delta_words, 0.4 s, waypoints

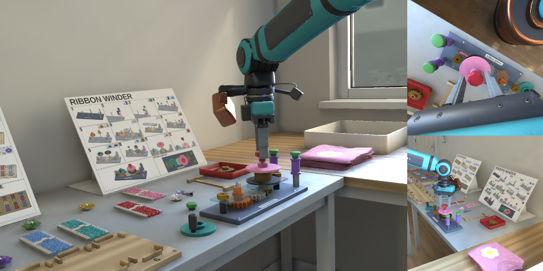R 128 192 989, 0 100 0, 1 0 -100, 43. Camera 311, -1 15 99, 100 6 0

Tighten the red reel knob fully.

R near 1 ccw 56
